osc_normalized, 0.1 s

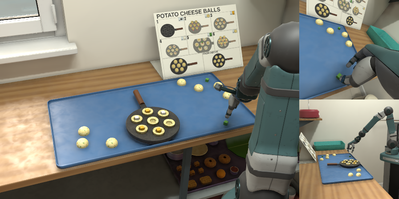R 284 -389 68, 21 4 -98, 18 -98 0, 16, tips 15 25 124, 16 69 126, 7 43 74. Base. Camera -2 562 775, 46 -68 -57, -83 -56 1

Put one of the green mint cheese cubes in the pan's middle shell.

[-0.007, -0.001, -0.016, -0.008, -0.006, -0.016, 0.67, 0.000, 0.000, 0.000, 0.000, 0.000, 0.000, 0.000, 0.000, 0.000, 0.000, 0.000, 0.000]
